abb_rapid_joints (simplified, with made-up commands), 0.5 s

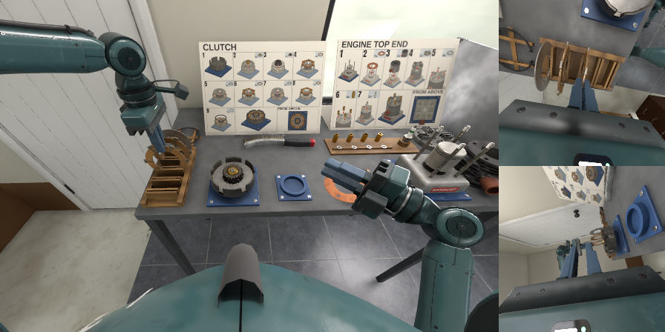R joints -10 5 24 134 87 -71 38, 390 -182 136, 65 76 1, 0 1 -100, 16. L joints 119 38 -123 93 112 -76 -45, 495 210 118, -1 0 -100, -100 1 1, 3. Torso joints 325. Base. Camera 110 -2 435, 70 -2 -72, -3 -100 0
T_ROB_R: MoveAbsJ [-10.2,4.6,24.3,133.9,86.8,-71.1,38.4], v10, fine, tool0;
T_ROB_R: g_MoveTo 15.7;
T_ROB_L: MoveAbsJ [118.6,38.1,-122.7,92.9,112.5,-76.1,-45.0], v10, fine, tool0;
T_ROB_L: g_MoveTo 2.7;
Set_torso [325.4];
Set_base [0.0,0.0,0.0];

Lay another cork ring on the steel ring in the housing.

T_ROB_R: MoveAbsJ [-10.1,4.7,24.3,134.0,86.8,-71.1,38.7], v10, fine, tool0;
T_ROB_L: MoveAbsJ [124.5,30.7,-118.8,90.0,117.8,-80.7,-40.8], v200, fine, tool0;
T_ROB_L: g_MoveTo 0.0;
Set_torso [324.2];
Set_base [-0.1,-0.1,0.0];
